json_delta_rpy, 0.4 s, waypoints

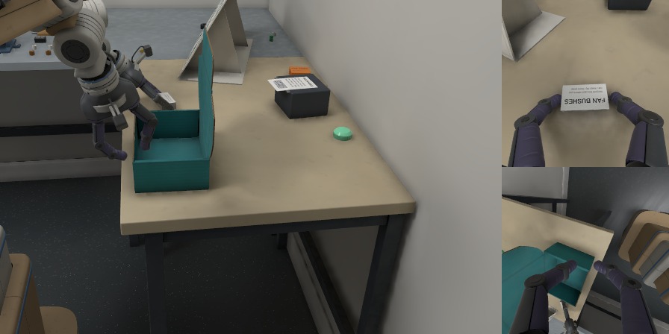R 453 -154 151, 26 24 -93, -94 -17 -31, 26, tips 0 -21 146, 0 21 147. L 525 343 18, 68 19 -71, 27 -96 0, 75, tips 0 47 146, 0 -44 147. Base. Camera 479 -1021 636, 18 84 -52, 98 -18 5

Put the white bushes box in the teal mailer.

{"right": {"position": {"x": -0.2, "y": 0.8, "z": 0.8}, "rotation": {"roll": -0.2, "pitch": -0.3, "yaw": 0.1}, "thumb": {"thumb_x": 0.0, "thumb_y": 0.1, "thumb_z": 0.0}, "index": {"index_x": 0.0, "index_y": 0.5, "index_z": -0.5}}, "left": {"position": {"x": -0.3, "y": -0.5, "z": -0.2}, "rotation": {"roll": -0.1, "pitch": 0.0, "yaw": -0.1}, "grip": 0.56, "thumb": {"thumb_x": 0.0, "thumb_y": -3.3, "thumb_z": 0.0}}, "base": {"forward": -0.2, "left": 0.0, "turn_left": 0.0}}
